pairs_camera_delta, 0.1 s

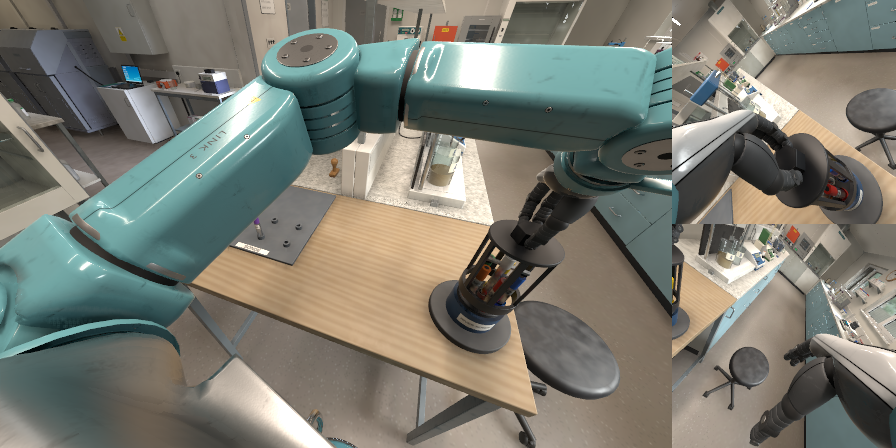R 550 162 120, 0 75 67, 56 -55 62, 96, tips 15 -12 123, 21 106 124, 4 106 125. L 306 12 355, 0 75 66, -47 58 -66, 32, tips 15 -23 124, 24 -70 125, 7 -70 125. Base. Head 34 42. Camera 516, 0 -75 -67

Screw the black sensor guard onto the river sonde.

R: position x=+0 y=+0 z=+0 | L: position x=+0 y=+0 z=+0 grip=-15 thumb thumb_x=+2 thumb_y=-31 thumb_z=-11 index index_x=-1 index_y=+16 index_z=-4 middle middle_x=-1 middle_y=+16 middle_z=-6 | head pan=-0.1 tilt=+0.0
